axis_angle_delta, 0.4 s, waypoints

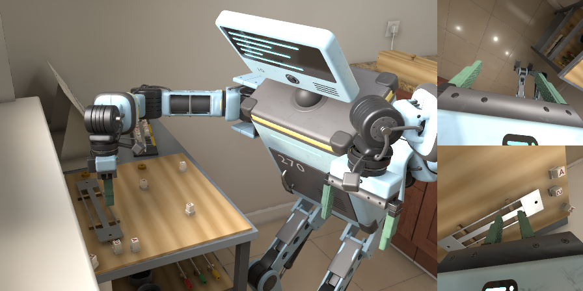R 606 -251 83, 7 14 -99, 47 87 15, 31. L 421 323 229, 0 0 -100, 0 -100 0, 110. Base. Camera 1056 626 697, -62 -65 -43, -74 68 3

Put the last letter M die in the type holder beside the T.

right position: 9.5 10.3 -0.5; rotation: 0.00 -0.16 -0.99 26.5
left position: 0.0 0.0 0.0; rotation: -1.00 0.07 0.04 0.1
base: 0.0 0.0 0.0
